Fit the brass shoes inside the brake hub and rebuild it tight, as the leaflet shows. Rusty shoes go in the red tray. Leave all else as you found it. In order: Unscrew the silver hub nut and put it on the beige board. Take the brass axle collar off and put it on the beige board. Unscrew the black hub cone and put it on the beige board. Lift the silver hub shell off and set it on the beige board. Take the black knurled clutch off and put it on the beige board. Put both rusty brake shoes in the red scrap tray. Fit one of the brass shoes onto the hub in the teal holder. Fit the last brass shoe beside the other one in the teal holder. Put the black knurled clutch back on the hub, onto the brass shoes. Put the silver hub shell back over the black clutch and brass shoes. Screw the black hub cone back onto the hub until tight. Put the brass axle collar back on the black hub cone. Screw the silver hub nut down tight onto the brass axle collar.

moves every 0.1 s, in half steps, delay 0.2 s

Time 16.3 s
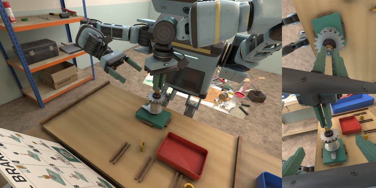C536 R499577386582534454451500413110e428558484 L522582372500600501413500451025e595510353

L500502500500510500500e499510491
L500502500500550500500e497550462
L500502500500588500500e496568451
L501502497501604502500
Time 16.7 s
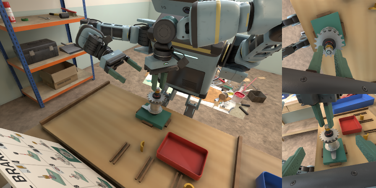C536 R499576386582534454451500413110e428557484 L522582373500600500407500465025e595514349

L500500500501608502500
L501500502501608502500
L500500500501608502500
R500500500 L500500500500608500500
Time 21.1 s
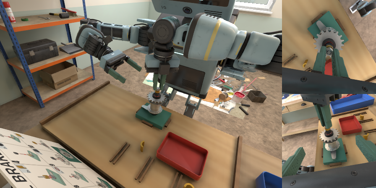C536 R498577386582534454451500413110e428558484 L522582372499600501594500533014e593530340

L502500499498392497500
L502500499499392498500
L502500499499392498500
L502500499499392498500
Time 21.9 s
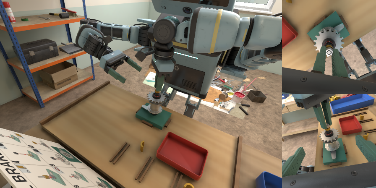C536 R499577386582534454451500413110e428558484 L522582372499600501464499593014e595519346

L501500497497392499500
L501500497497392499500e502460529
L501502497499392498500
L501502497498392497500
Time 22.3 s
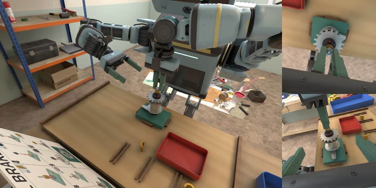C536 R499577386582534454451500413110e428558484 L522582372499600501408499538014e595512350

L502502496498394497500
L502502496499398498500e499488510
L502502496499432498500e500504496
L502502496499472498500
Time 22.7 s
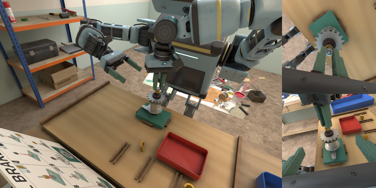C536 R498576386582534454451500413110e428557484 L522582372499600500408500462014e595507355

hold
hold
L502502496499502498511
hold
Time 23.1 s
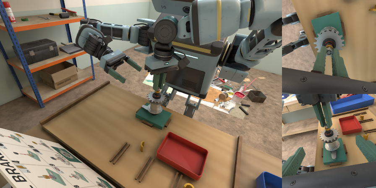C536 R498577386582534454451500413110e428557484 L522582372499600500413500450014e595507355

L500500500
hold
L498498501500504500500
L500500500500536500500e501540467
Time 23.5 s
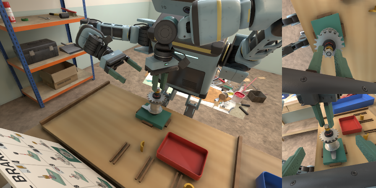C536 R499577386582534454451500413110e428557484 L523582372500600500413500451025e595507355

L501502502500578500500e497588434
L502502499500602500500
L501500497501608502500
L498498501501608502500
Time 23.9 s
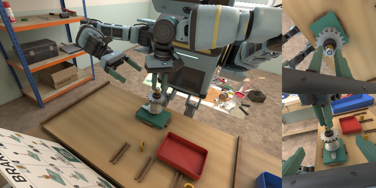C536 R499577386582534454451500413110e428558484 L523582372500600500400500497025e595520346

L499500503500608500500
L500502500500608500500
L500502500500608500500
L500500500500606500500
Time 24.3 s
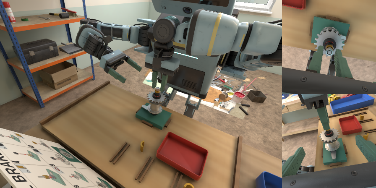C536 R499577386582534454451500413110e428558484 L523582372500600500428500570025e594527342

L500500500502604499500e497514495
L500500500503604501500
L498500501501606502500
L500500500500608500500e494520494
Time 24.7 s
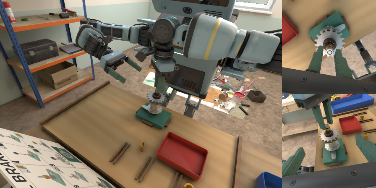C536 R499577386582534454451500413110e428558484 L523582372500600500499500600025e593532340

L500500500500608500500
L500500500501608502500
L501502502502608499500
L500500500500608500500e495518496
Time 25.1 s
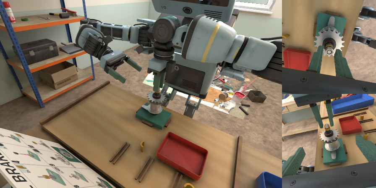C536 R499577386582534454451500413110e428558484 L523582372500600500571500570025e592537339

L498500501500608500500
L500500500500608500500
L500500500502608499500
L500500500502608499500e494514499
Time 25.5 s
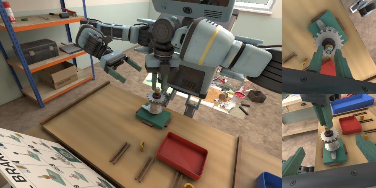C536 R499577386582534454451500413110e428557484 L523582372500600499600500497025e590541338

L500500500501608502500e503494501
L500500500501608502500e506488501
L500500500500608500500
L498500501500608500500e498498501
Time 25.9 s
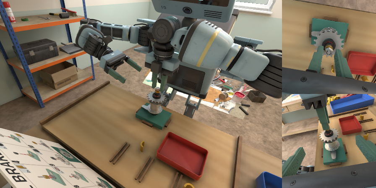C536 R499577386582534454451500413110e428558484 L523582372500600500567500426025e590542338

L500500500500606500500e503492501
L502500499500576500500
L500502500502534499500
hold
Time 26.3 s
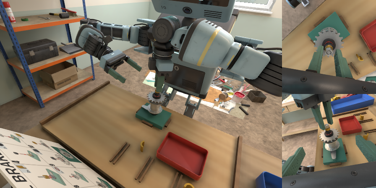C536 R499577386582534454451500413110e428558484 L523582372500600499502499400025e590542338

hold
L500500500500498500475
hold
hold
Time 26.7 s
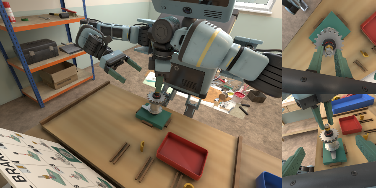C536 R499577386582534454451500413110e428558484 L522582372500600500499500400021e590543338

hold
hold
L500500500498468501500
L500500500498424501500e507480503
L500500500500398500500
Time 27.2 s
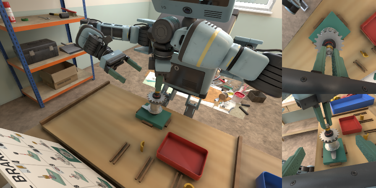C536 R499577386582534454451500413110e428558484 L522582372500600500502500400014e590542338

L500500500500392500500
L500500500499392498500
L502500499499392498500e506476506
L502500499499392498500
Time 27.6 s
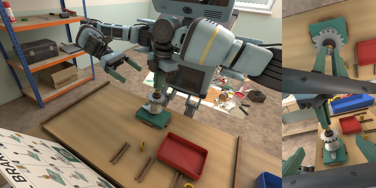C536 R499577386582534454451500413110e428558484 L522582372500600500569500428014e591538338

L502500499497392499500
L502498499497392499500e508468509
L502498499499392498500
L502498499499392498500
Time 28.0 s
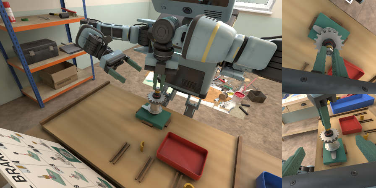C536 R498577386582534454451500413110e428558484 L522582372500600500600500499014e592532340

L502498499499392498500
L502498499499392498500e506468513
L502498499499392498500
L502498499499392498500
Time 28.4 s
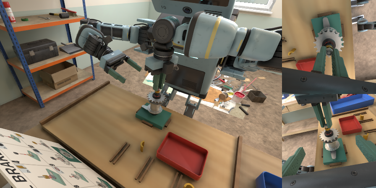C536 R498577386582534454451500413110e428557484 L522582372500600500570500572014e594527342

L502498499499392498500e504466518
L502498499499392498500
L502498499499392498500
L502498499499392498500
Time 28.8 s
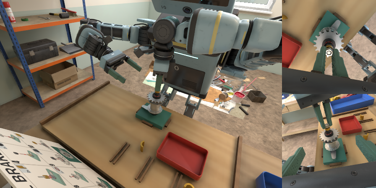C536 R498577386582534454451500413110e428558484 L522582372499600500497500600014e595520345

L502498499499390498500e501462525
L502498499499390498500
L502498499499392498500
L502498499499392498500
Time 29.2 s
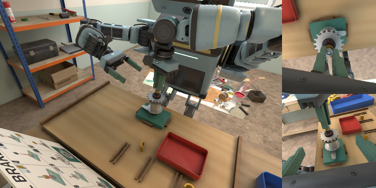C536 R499576386582534454451500413110e428557484 L522582372499600500425499566014e596513350

L502498499499392498500
L502498499499394498500e498476523
L502498499499396498500e498492508
L502498499499424498500e498504497
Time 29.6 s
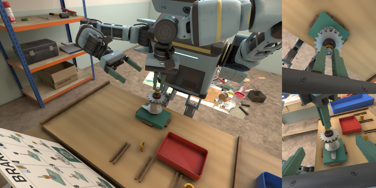C536 R498577386582534454451500413110e428558484 L522582372499600500400499492014e596507355

L502498499501466497500
hold
L502498499500498500500
hold
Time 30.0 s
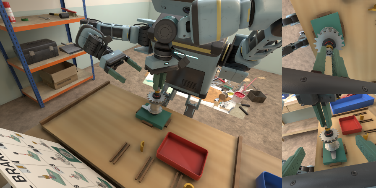C536 R498577386582534454451500413110e428557484 L522582372500600500413500450014e595507354

hold
L502498499499502498511
hold
hold
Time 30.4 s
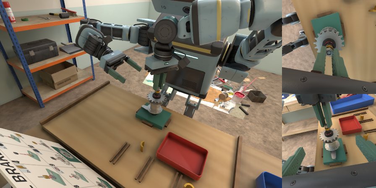C536 R498577386582534454451500413110e428557484 L522582372499600500414499449014e595507355

hold
hold
L498502501500528500500e500530474
L498502501500572500500e498578440
L501502497503600501500e495588439
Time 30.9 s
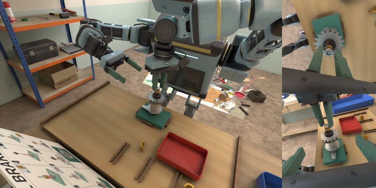C536 R499577386582534454451500413110e428557484 L523581372500600499412500452025e595510353

L501500497501606502500
L500498500500608500500
L499500503500608500500
L498502501500608500500
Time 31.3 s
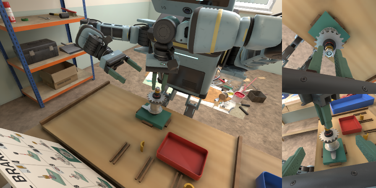C536 R499577386582534454451500413110e428558484 L523581372499600500402499522025e594523343

L500502500500608500500
L500500500500608500500e496522490
L500500500500608500500e499514494
L500500500500608500500e500510496
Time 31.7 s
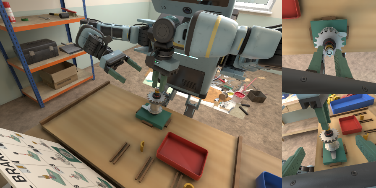C536 R499577386582534454451500413110e428558484 L522582372500600500448500586025e593530341

L501500502502608499500
L501500502502608499500
L500500500501608502500
L500500500501608502500e497518495
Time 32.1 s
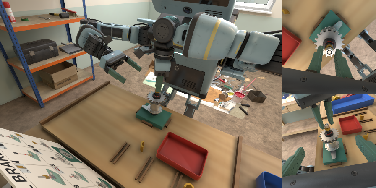C536 R499577386582534454451500413110e428557484 L523581372500600500526500597025e592534339

L500500500500608500500
L498500501500608500500
L498502501500608500500
L500500500500608500500
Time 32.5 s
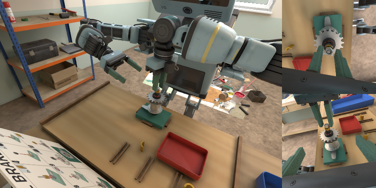C536 R499577386582534454451500413110e428558484 L523581372500600499588501548025e591539338

L500500500500608500500e496514498
L500500500502608499500
L500500500502608499500e498498501
L500500500500608500500e503492501
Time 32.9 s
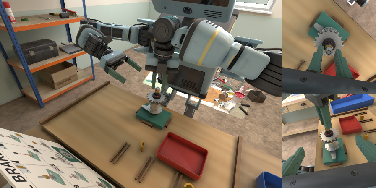C536 R499577386582534454451500413110e428558484 L523582372499600499595500470025e590543338

L500500500500608500500
L500502500500608500500e502502499
L500500500500606500500e503494501
L500498500500578500500
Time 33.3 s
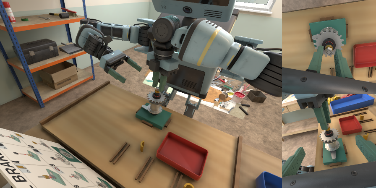C536 R499577386582534454451500413110e428558484 L522582373500600500544500410025e590542338

L500500500500536500500
L500502500500510500500
L500500500
L500500500500500500475
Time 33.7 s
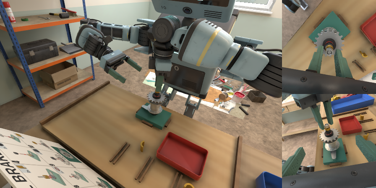C536 R499577386582534454451500413110e428558484 L522582372500600499500499400025e589543338

hold
hold
hold
hold
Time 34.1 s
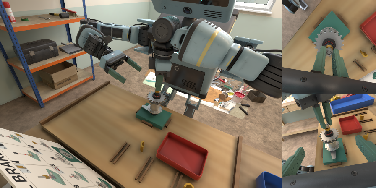C536 R499577386582534454451500413110e428558484 L522582372500600499500499400015e590543338

L500500500500472500500e506486501
L500500500500428500500
L500500500500400500500
L500500500500392500500
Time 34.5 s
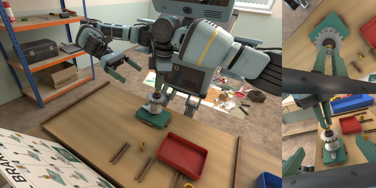C536 R499576386582534454451500413110e428557484 L522582372500600499524499403014e590540338

L500500500500392500500e508476505
L500500500500392500500
L500500500500392500500
L500500500499392498500e507474507
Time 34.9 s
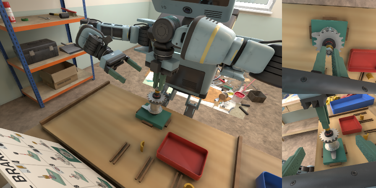C536 R499577386582534454451500413110e428557484 L522582372500600500587500450014e592536339

L500500500499392498500
L500500500499392498500
L500500500500392500500
L500500500500392500500e508472509
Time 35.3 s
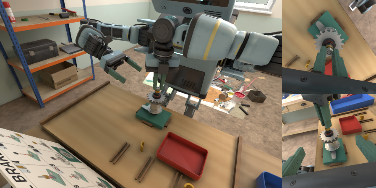C536 R499577386582534454451500413110e428558484 L522582372500600500596500528014e593531340

L502500499499392498500
L502500499499392498500
L502500499499392498500e505468516
L502500499499392498500
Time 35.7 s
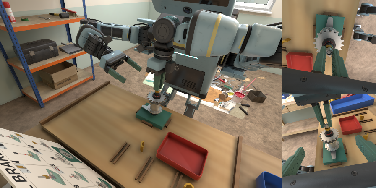C536 R498577386582534454451500413110e428557484 L522581372500600500546500589014e594525343

L502500499499392498500
L502500499499392498500e503466520
L502500499499392498500
L502500499499392498500
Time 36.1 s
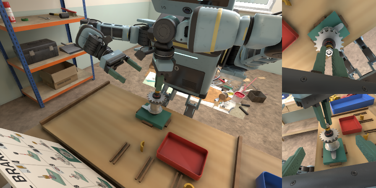C536 R499577386582534454451500413110e428558484 L522581372499600500468500595014e595518346

L502500499499392498500
L502500499501392497500e499464529
L502502499501394497500
L502502499498396497500
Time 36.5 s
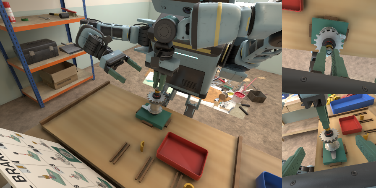C536 R499577386582534454451500413110e428558484 L522581372499600500410499543014e596511351

L501502497498398497500e496482517
L501502497499398498500e498500501
L501502497499416498500e500504496
L501502497499456498500
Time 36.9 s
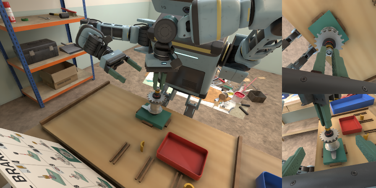C536 R499577386582534454451500413110e428558484 L522581372499600500405499468014e595507355

hold
hold
hold
L501502497500500500511
